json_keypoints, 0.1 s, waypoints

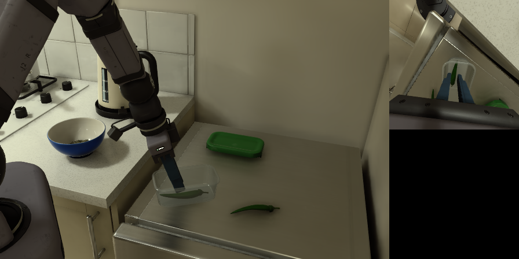R 443 190 51, 29 -8 -95, 26 96 0, 20. Camera 159 -476 598, 39 79 -48, 90 -44 0
{"arm": {"points": [408.3, 198.7, 165.6, 437.5, 170.4, 50.9, 448.0, 208.7, 51.0]}}

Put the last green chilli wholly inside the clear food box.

{"arm": {"points": [417.2, 193.5, 205.6, 445.5, 163.1, 90.7, 457.9, 207.1, 91.3]}}
